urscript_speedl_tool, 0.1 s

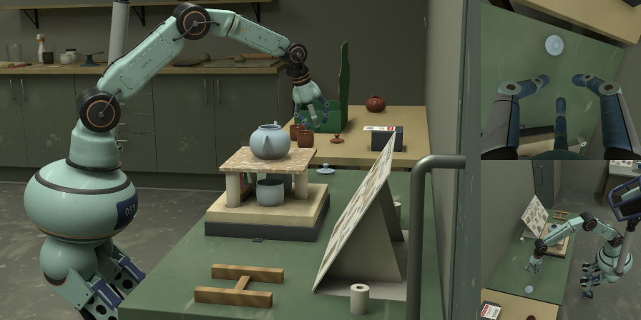R 238 410 2159, 31 94 16, 82 -18 -54, 44, tips 0 -30 147, 26 15 147, -26 15 147. Base. Camera 1362, -1 24 97, 100 3 0

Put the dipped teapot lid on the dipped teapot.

speedl(in_tool([0.114, -0.042, 0.218, 0.08, 0.09, -0.11]), a=5)
rq_move(177)
set_thumb([0.000, 0.000, 0.000])
set_index([0.000, 0.000, 0.000])
set_middle([0.000, 0.000, 0.000])
set_base([0.000, 0.000, 0.00])
